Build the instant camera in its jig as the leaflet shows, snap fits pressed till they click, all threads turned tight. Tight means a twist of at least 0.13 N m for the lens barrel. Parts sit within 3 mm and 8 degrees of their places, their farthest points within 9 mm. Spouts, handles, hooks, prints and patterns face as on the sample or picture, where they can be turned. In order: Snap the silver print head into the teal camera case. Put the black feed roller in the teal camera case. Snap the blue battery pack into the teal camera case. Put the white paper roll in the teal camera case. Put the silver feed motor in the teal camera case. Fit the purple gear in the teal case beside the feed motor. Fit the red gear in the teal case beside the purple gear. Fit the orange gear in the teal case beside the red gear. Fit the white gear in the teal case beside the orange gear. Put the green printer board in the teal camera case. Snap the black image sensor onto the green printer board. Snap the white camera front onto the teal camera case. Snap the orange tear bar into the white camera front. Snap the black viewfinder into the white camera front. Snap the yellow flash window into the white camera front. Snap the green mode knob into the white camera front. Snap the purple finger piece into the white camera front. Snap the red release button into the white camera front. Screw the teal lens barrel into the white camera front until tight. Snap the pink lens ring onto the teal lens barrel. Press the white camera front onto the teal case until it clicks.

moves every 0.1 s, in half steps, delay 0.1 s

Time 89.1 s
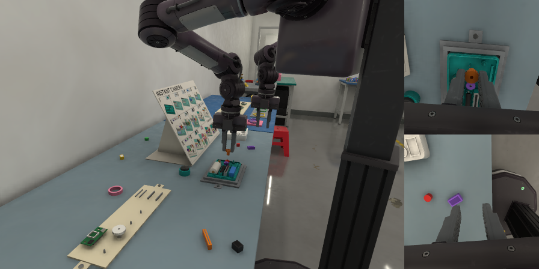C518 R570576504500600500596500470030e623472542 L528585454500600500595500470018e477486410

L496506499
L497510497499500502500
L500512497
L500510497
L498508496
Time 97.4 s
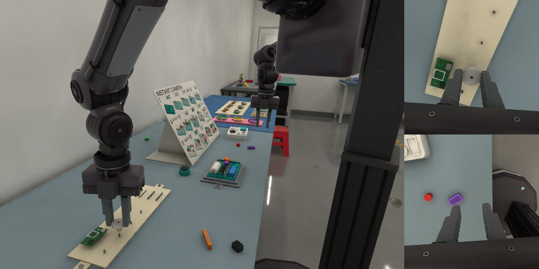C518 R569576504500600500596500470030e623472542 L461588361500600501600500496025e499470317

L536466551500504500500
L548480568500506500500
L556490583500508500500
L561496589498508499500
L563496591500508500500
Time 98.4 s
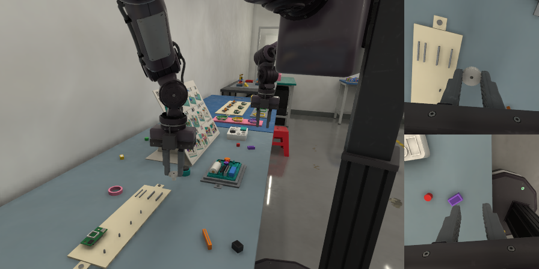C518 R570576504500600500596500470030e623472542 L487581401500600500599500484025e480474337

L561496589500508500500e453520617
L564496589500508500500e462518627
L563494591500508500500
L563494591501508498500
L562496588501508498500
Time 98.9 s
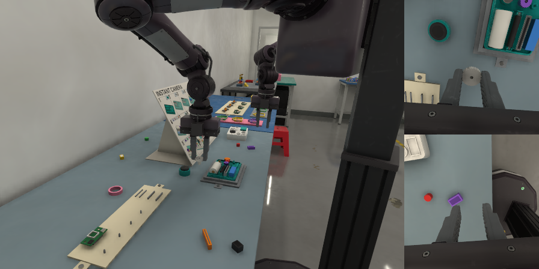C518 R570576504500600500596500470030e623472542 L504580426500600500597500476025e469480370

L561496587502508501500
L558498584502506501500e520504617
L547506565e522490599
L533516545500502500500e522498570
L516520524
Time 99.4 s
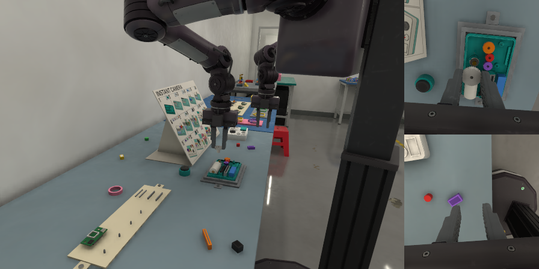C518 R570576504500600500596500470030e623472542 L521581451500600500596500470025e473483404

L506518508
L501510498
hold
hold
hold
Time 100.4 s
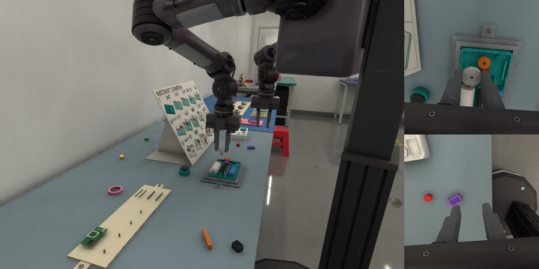C518 R570576504500600500596500470030e623472542 L522584453500600500595500470025e474485406

L501498496
hold
L500500497
L498506499
L498512499
L501510498
L501508498
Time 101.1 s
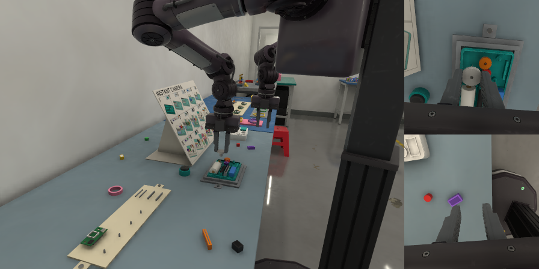C518 R570576504500600500596500470030e623472542 L522586453500600500595500470025e474486405

L499508494
L498508493
L499506494
L499506494
L500510497
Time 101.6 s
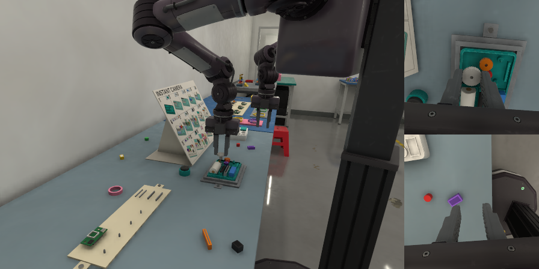C518 R570576504500600500596500470030e623472542 L522588452500600500595500470025e474487405

L500514497
L501514498
L501514498
hold
hold
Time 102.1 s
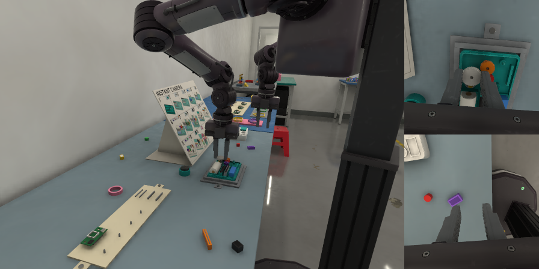C518 R570576504500600500596500470030e623472542 L521592452500600500595500470025e475489405

hold
L501500498499500502510
L501500498499500502507
hold
hold
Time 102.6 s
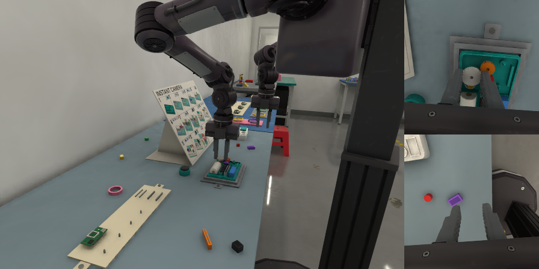C518 R570576504500600500596500470030e623472542 L522592452499600499595501470029e475489406

L501494496
L500480497
L493466489503498500500
L485460477501496498500
L469466459500490500538
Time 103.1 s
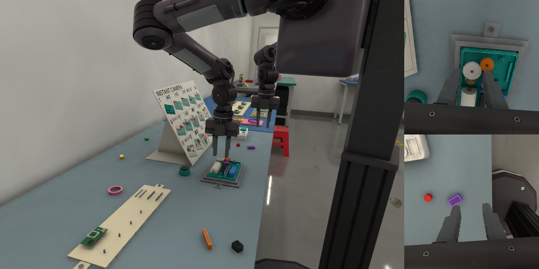C518 R570576504500600500596500470030e623472542 L521588451499600500596501471031e474487404

L456480440500480500500
L446494430500472500500
L446500427500466500500
L446500427500462500500
L446500430500462500500
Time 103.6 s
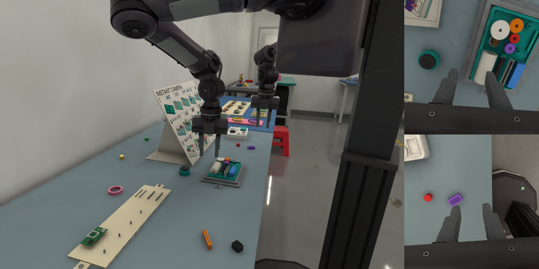C518 R570576504500600500596500470030e623472542 L509583436500600500600500491046e468482383

L446502427500464500500
L446502427500464500500e514480408
L446500430500462500500
L446500430500462500500
L448502428500462500500
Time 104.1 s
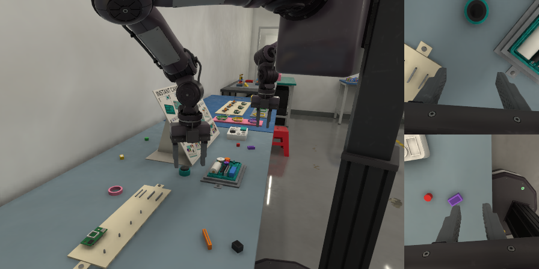C518 R570576504500600500596500470030e623472542 L494584416500600500596500527069e471477356

L446500430500462500500
L446500430499464502500
L446500430499464502500
L448502428500462500500
L446502430500462500500
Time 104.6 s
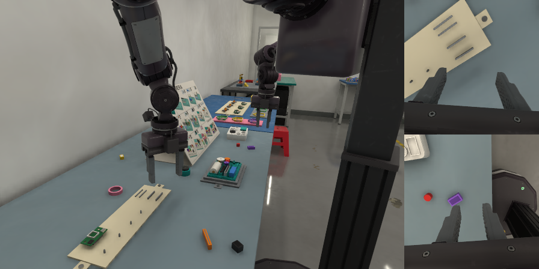C518 R570576504500600500596500470030e623472542 L479584397500600500580500560069e482474334

L446500430500464500500
L446500430500464500500
L446500430500462500500
L448500431499462502500
L448500428499464502500
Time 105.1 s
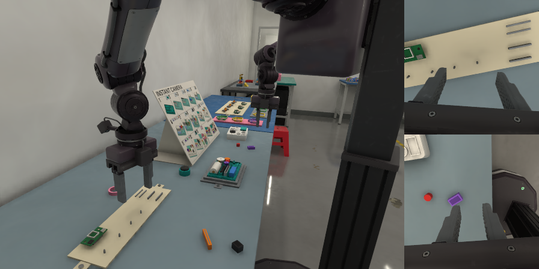C518 R570576504500600500596500470030e623472542 L463585377501600500554499584069e491472323

L443500424500468500500
L449506430500476500500
L459516446500488503500
L474520466500494503500
L490520484
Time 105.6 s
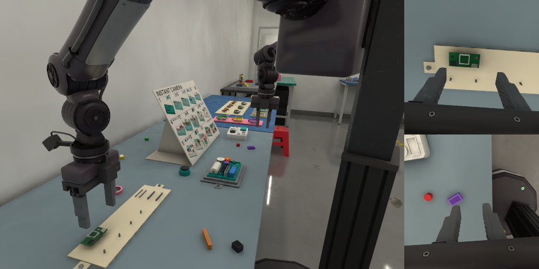C518 R569576504500600500596500470030e623472542 L448587357500600501530499595069e494471321

L498514496
hold
hold
hold
hold
hold
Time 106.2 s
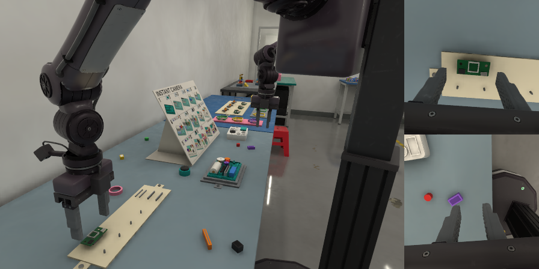C518 R570576504500600500596500470030e623472542 L447590356500600501530500595069e493472322

L503498503
hold
L503498503
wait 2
L506508499
L506520499
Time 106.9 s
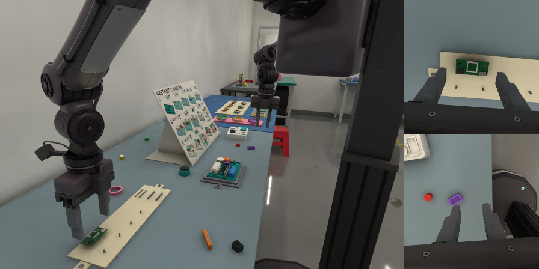C518 R569576504500600500596500470030e623472542 L448590357500600500530500595069e493472322

L506528499
L504530501
L504522501500500500500
L504512501
L503504500
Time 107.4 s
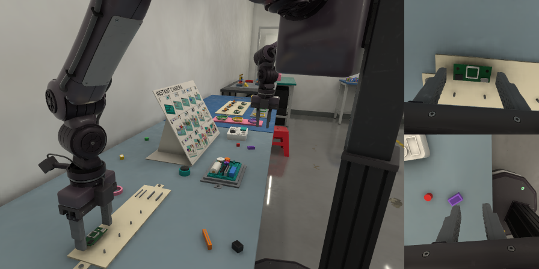C518 R569576504500600500596500470030e623472542 L448597357500600500530500595069e490474325

hold
hold
L502498501500500500480
hold
hold
hold
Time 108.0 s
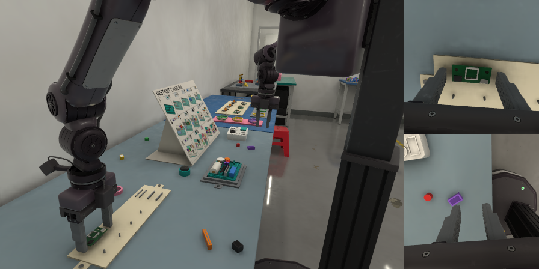C518 R569576504500600500596500470030e623472542 L448598357500600500530500595068e490474325

hold
hold
L501496498
L503484500
L503472503
L512460510
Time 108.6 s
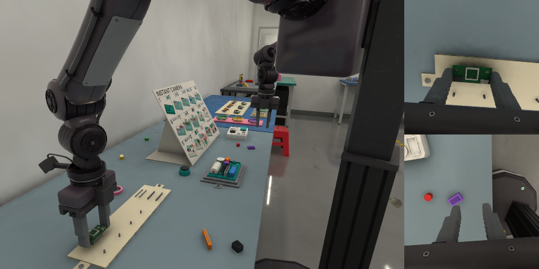C518 R569576504500600500596500470030e623472542 L448595357500600500530500595053e491473324

L523452522
L536458535
L550472549
L561486564
L569492573
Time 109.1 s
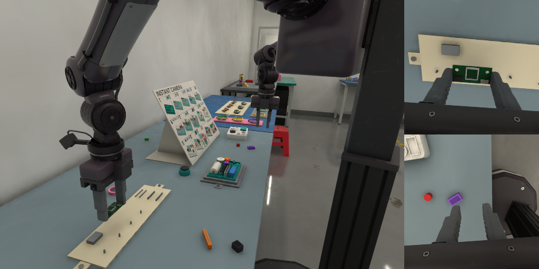C518 R570576504500600500596500470030e623472542 L459586368500600500530500595053e494471321

L576496578
L578496578
L578496578e460508539
L577496579
L573494578
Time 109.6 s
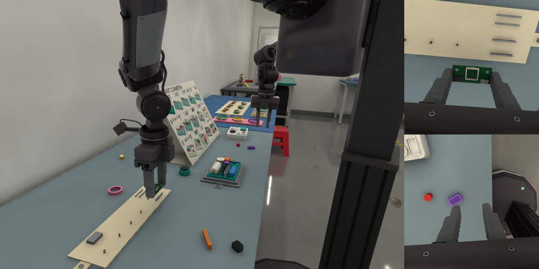C518 R570576504500600500596500470030e623472542 L478585388500600500530500595053e489473326

L577498576
L578496578e446520585
L577496579e446520600
L576496578
L577496576
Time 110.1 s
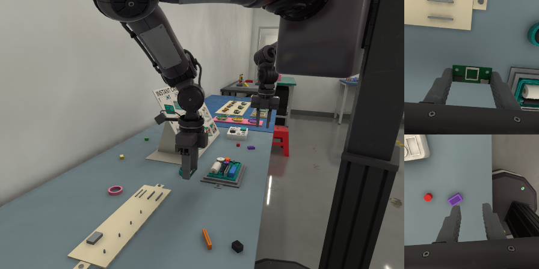C518 R570576504500600500596500470030e623473542 L498585410500600500530500595053e475478347

L577496576
L576496578
L576496578e500528632
L576496578
L575496575
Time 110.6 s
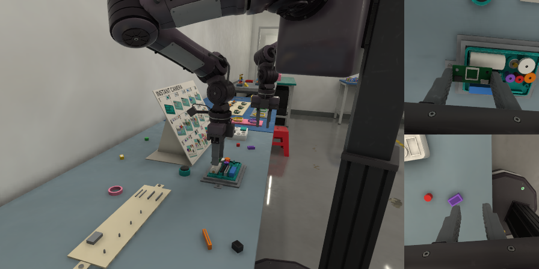C518 R570576504500600500596500470030e623472542 L519584432500600500530500595053e469487381

L572498570e528504619
L555506556e529496597
L539516540e527508561
L523520519
L509518505
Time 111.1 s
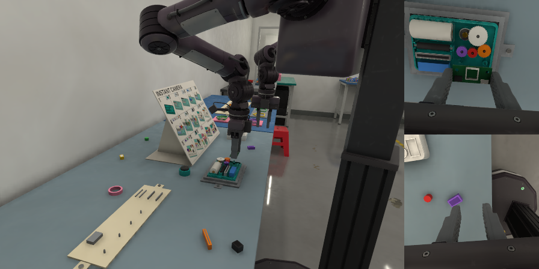C518 R570576504500600500596500470030e623472542 L535587448500600500530500595053e478491410

L501512498
hold
hold
hold
hold
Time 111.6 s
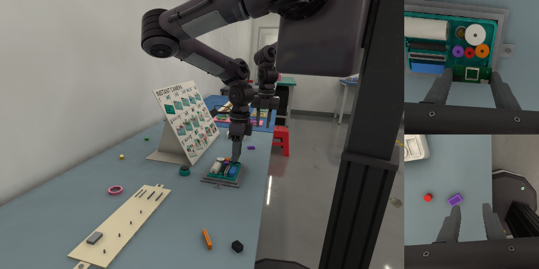C518 R570576504500600500596500470030e623472542 L535588448500600500530500595053e478492410

hold
L498498496
hold
L500500497
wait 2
L497506495498500499500
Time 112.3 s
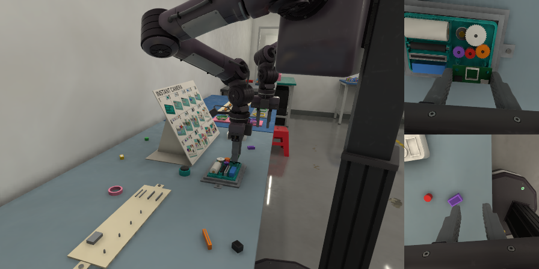C518 R570576504500600500596500470030e623472542 L535588448500600500530500595053e478492409

L494512495498502499500
L495514496
L498514496
L503510497
L505508497
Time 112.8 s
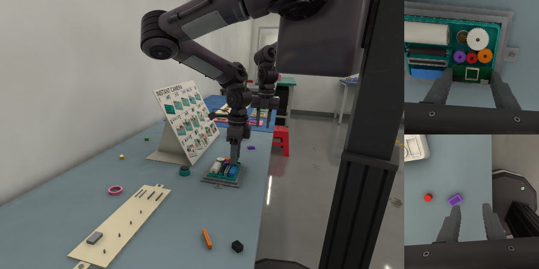C518 R570576504500600500596500470030e623472542 L534591447500600499531500595053e478493408

L505508497
L504506495
L501506496
L500508497
L498508499
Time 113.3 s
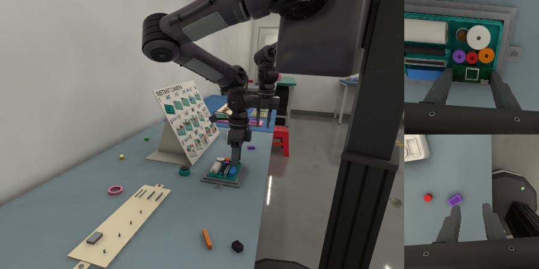C518 R570576504500600500596500470030e623472542 L534594447500600500531500595053e479495409

L500506497
hold
L500500497
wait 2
L500500497500500500510
L500500497500500500503
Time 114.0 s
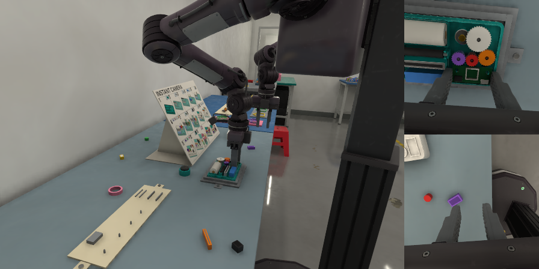C518 R570576504500600500596500470030e623472542 L534595447500600500531500595053e479495408

L500494497
L501482496
L496466492
L494452492500498500500
L483452483500492500500
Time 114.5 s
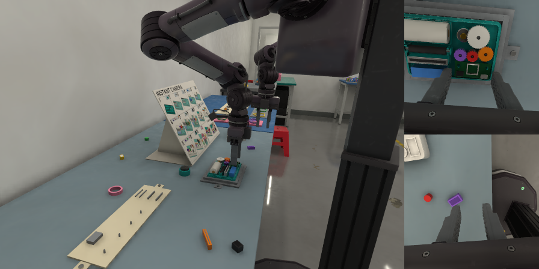C518 R570576504500600500596500470030e623472542 L534590447500600500531500595056e478494408

L467464470500486500500
L450478456500474500468
L436492442500458500500
L427500434500448500500e476478397
L424502432500444500500
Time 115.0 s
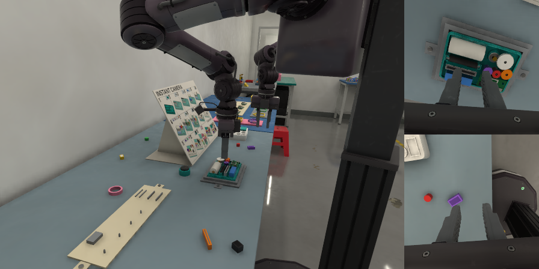C518 R570576504500600500596500470030e623472542 L521583436501600500505500600024e471488393

L422500431500444500500
L422502431499444502500
L424502432499444502500
L424502432500444500500
L423502434500444500500
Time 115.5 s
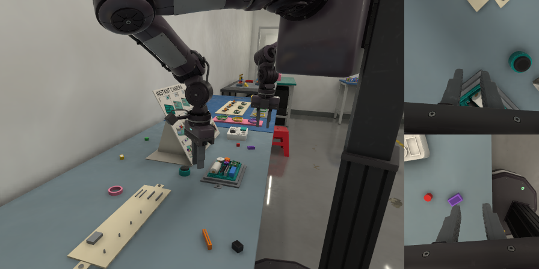C518 R570576504500600500596500470030e623472542 L500584418500600500452500588024e471482360

L422502431500444500500
L424500432500444500500
L423500434499444502500
L426502436499448502500
L430502437500456500500
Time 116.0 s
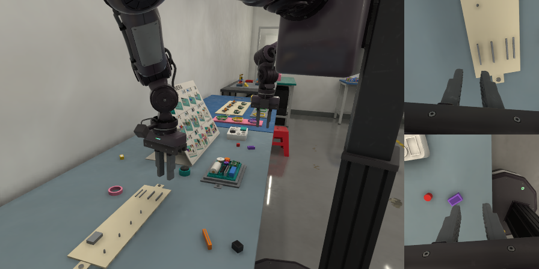C518 R570576504500600500596500470030e623472542 L478584399500600500414500551024e480477337

L441508446500468500500
L455518460502482501500
L471522476500492503500
L489518488499498502500e491500511
L500512497
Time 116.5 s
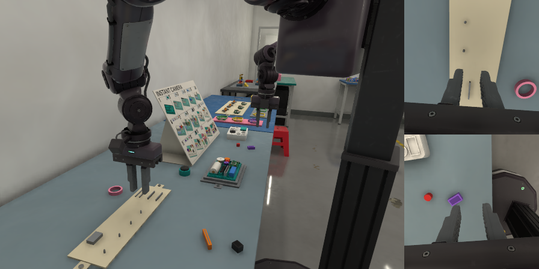C518 R569576504500600500596500470030e623472542 L465589387500600500405500531024e484475331

hold
L503500500
hold
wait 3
L503498503
hold
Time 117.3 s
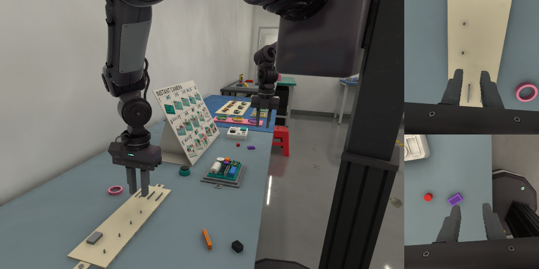C518 R570576504500600500596500470030e623472542 L465590388500600500405500531024e484475332

hold
hold
B500499503
B501494512
B502488525
B504482539
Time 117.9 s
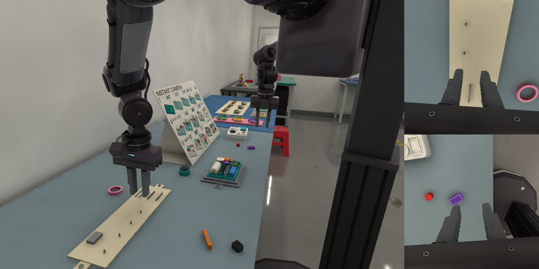C518 R569576504500600500596500472030e622472543 L465590387500600500405500530024e485475331

B505477550
B506473559
B507470566
B508468571
B508467573
